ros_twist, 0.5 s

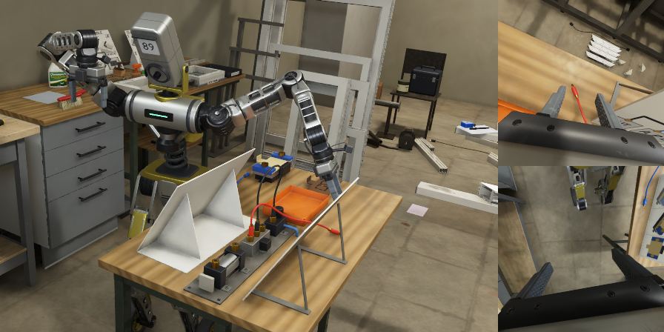R 297 -168 371, 0 0 -100, 0 100 0, 110. L 150 693 155, 5 47 -88, 100 1 6, 56. Base. Camera 1771 897 865, -89 -28 -37, -33 94 7

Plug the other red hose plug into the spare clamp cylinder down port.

right_twist: {linear: {x: 0.000, y: 0.000, z: 0.000}, angular: {x: 0.00, y: 0.00, z: 0.00}}
right_gripper: {position: 0.110}
left_twist: {linear: {x: -0.014, y: 0.024, z: -0.137}, angular: {x: -0.02, y: 0.10, z: 0.00}}
left_gripper: {position: 0.056}
cmd_vel: {linear: {x: 0.000, y: 0.000}, angular: {z: 0.000}}
